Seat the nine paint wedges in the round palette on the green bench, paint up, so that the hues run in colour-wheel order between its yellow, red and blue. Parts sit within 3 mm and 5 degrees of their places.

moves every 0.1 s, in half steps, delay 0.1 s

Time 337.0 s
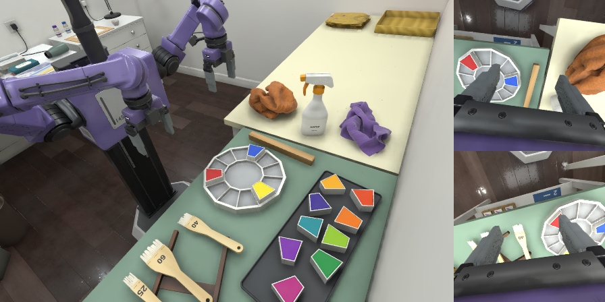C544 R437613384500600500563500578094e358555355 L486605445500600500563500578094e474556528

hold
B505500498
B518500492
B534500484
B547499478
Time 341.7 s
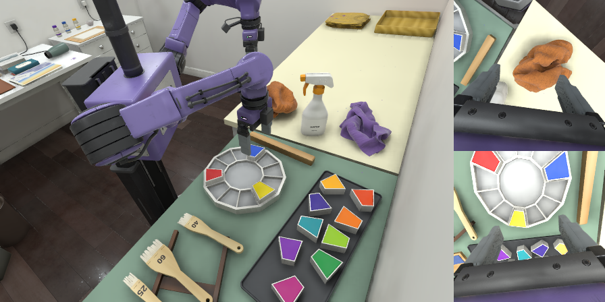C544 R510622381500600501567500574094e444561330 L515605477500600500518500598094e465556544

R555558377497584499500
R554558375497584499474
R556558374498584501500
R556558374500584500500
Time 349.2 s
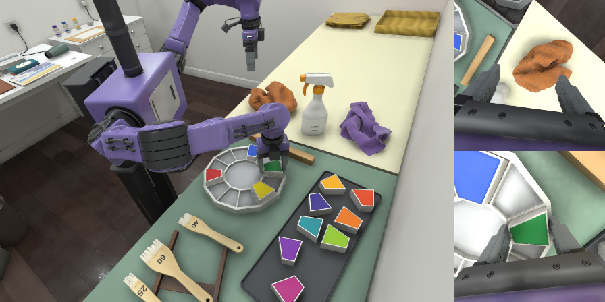C544 R522661390500600500600500505067e463576337 L515606477500600500518500598094e465556544

R498488501
R500474500
R502454499
R503440494500504500496
R508438474500512500500
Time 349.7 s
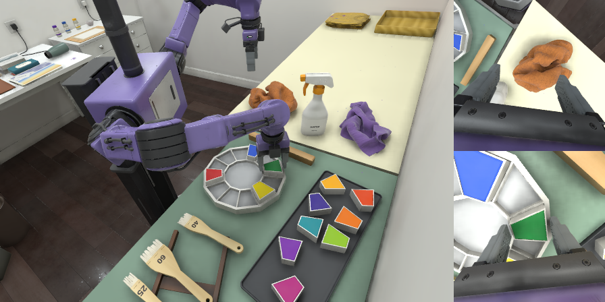C544 R522657390500600500600500505067e463575337 L515606477500600500518500598094e465556544

R515446450500520500500
R527464412500530500500
R539482380500536500500
R548498353500540500500
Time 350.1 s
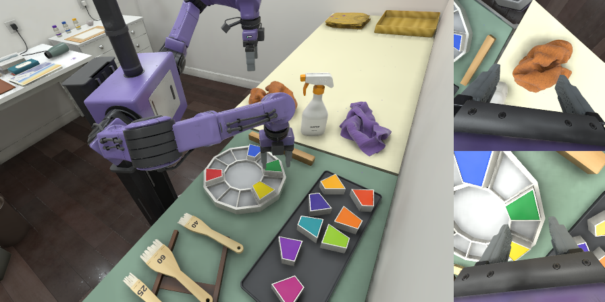C544 R525649382501600500600499494063e459572335 L515605477500600500518500598094e465556544

R552508340498542501500
R552518332498544501500
R552524335498544501500
R547528347500544500500
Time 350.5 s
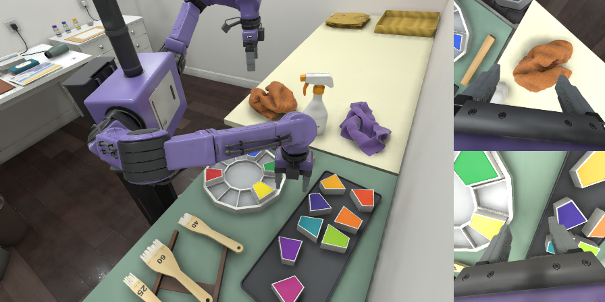C544 R533650358500600500596500472063e456575330 L515605477500600500518500598094e465556544

R541532369500540500500
R529528404499532498500
R518522441497522499500
R510514469
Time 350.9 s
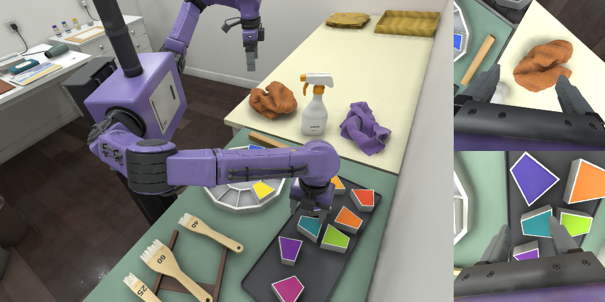C544 R539655338500600501588501452063e458581328 L515605477500600500518500598094e465556544

hold
hold
hold
R500500500
hold
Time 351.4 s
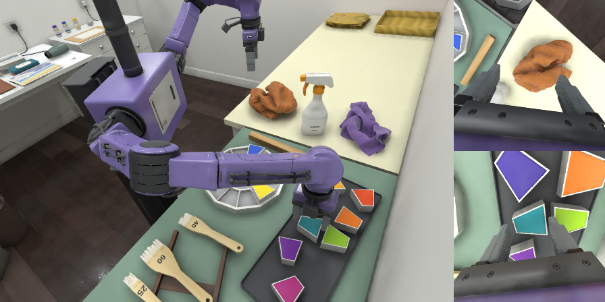C544 R540656336500600500587500450063e458582329 L515605477500600500518500598094e465556544

hold
R500512500
R500524500
R500536500
R500538500
R500532500
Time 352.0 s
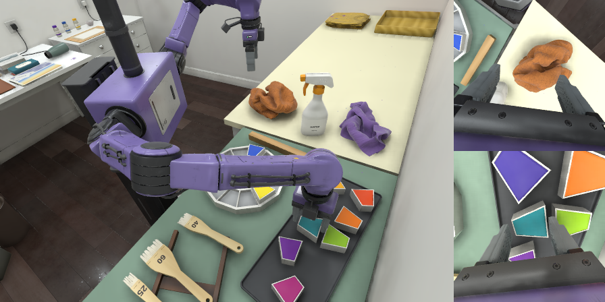C544 R540658336500600500587500450063e459583328 L515605477500600500518500598094e465556544

R500524500
hold
hold
hold
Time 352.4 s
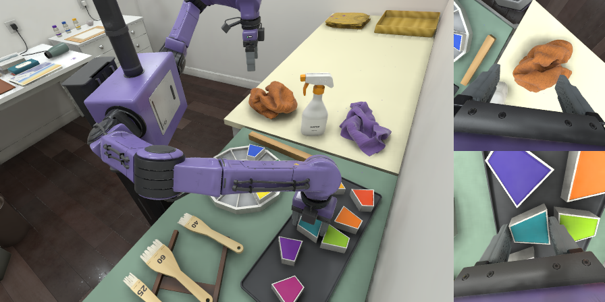C544 R540663336500600500587500450063e459585328 L515605477500600500518500598094e465556544

R500500500500500500490
hold
hold
hold
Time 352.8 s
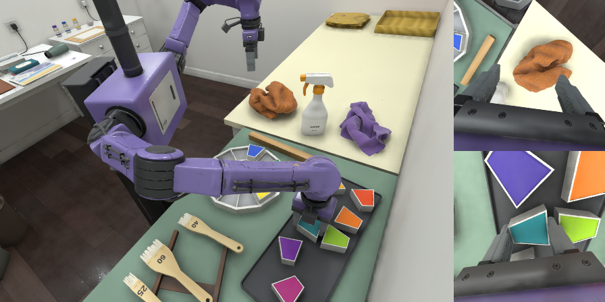C544 R540663336500600500587500450058e459585328 L515605477500600500518500598094e465556544

hold
R498500501500500500494
hold
hold
R500500500
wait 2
R500488500
R500474500
R501450502
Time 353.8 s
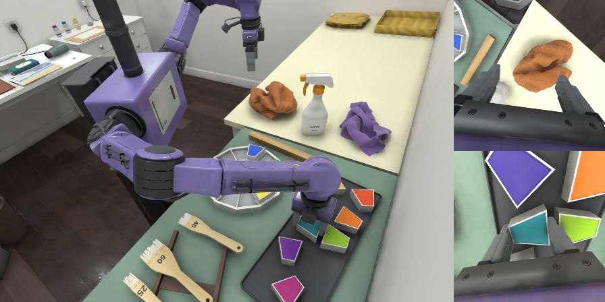C544 R540662337500600500587500450058e459585328 L515606477500600500518500598094e465556544

R499432505500496500500
R492420521500486500500
R485422541500472500500
R474438578500456500500
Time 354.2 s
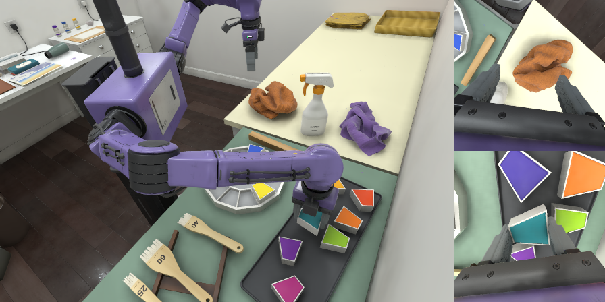C544 R539653338500600500588500453058e458581329 L515605477500600500518500598094e465556544

R464456612500444500500
R453474641500434500500
R448486660500430500500
R443496668501428502500
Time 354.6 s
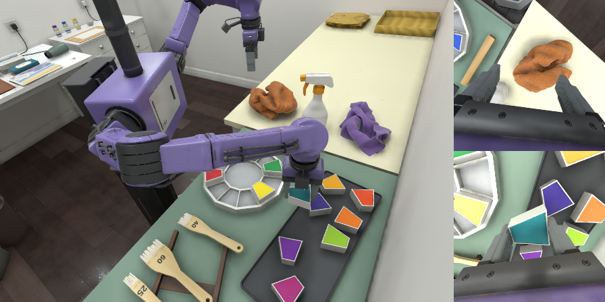C544 R534646354500600500598499481058e455575329 L515606477500600500518500598094e465556544

R442504673501428502500
R441510672501428502500e527480542
R444514670501430502500e534484550
R448518653502432499500e536488553
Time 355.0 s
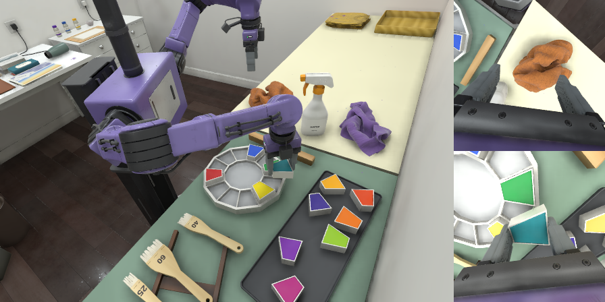C544 R525647380500600499598500518058e458572333 L515606477500600500518500598094e465556544

R455518633502436499500
R466516596503448501500
R478512562503462501500
R489508532
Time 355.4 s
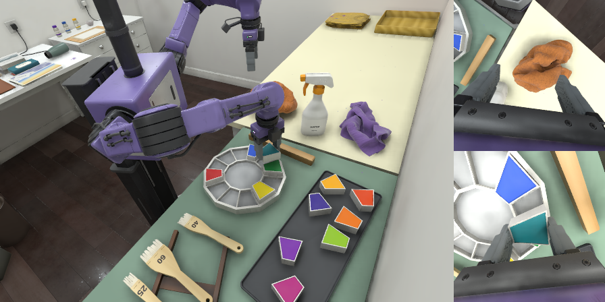C544 R518650401500600500586500551058e463570342 L515606477500600500518500598094e465556544

hold
hold
hold
hold
R500516500
